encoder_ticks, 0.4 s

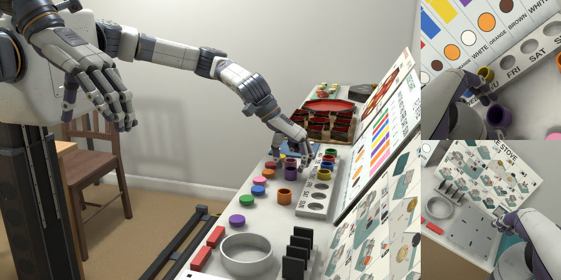R joints 85 80 -59 126 -101 86 -136, 460 -333 301, 0 0 -100, 100 0 0, 96, tips 15 -12 123, 21 106 124, 4 106 125, -13 107 122, -28 104 102. L joints 69 37 -81 88 42 -63 60, 656 166 40, 0 -1 -100, -100 0 0, 41, tips 15 -19 124, 24 -75 126, 7 -75 125, -10 -40 66, -21 -39 59. Torso joints 688. Base. Camera 848 -796 459, -38 87 -33, 92 38 -5
3020,2958,1378,3480,897,3025,504,96,15,-12,123,21,106,124,4,106,125,-13,107,122,-28,104,102,2829,2473,1124,3054,2528,1330,2727,41,15,-19,124,24,-75,126,7,-75,125,-10,-40,66,-21,-39,59,688,0,0,2048

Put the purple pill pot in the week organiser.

3020,2959,1378,3480,897,3025,504,96,15,-12,123,21,106,124,4,106,125,-13,107,122,-28,104,102,2816,2469,1122,3046,2515,1341,2731,31,15,-24,124,24,-72,126,7,-72,125,-10,-40,66,-22,-39,59,688,0,0,2048
